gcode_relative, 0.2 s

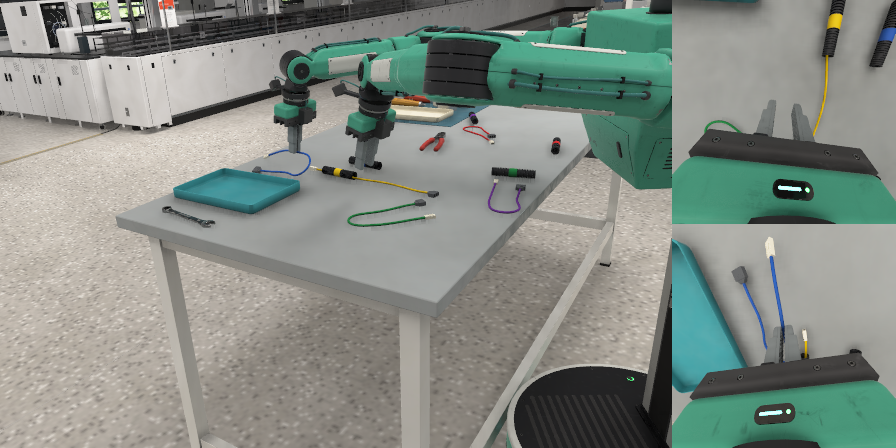R 810 -308 67, 12 -9 -99, -59 -81 0, 4. L 625 -112 81, 19 -18 -96, -65 -76 2, 24. Base. Camera 594 1148 466, 8 -92 -39, -100 -6 -6

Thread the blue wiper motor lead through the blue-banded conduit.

T1 G91 G1 X7.0 Y2.6 Z41.3 A-1.0 B-0.9 C0.0 S0.2
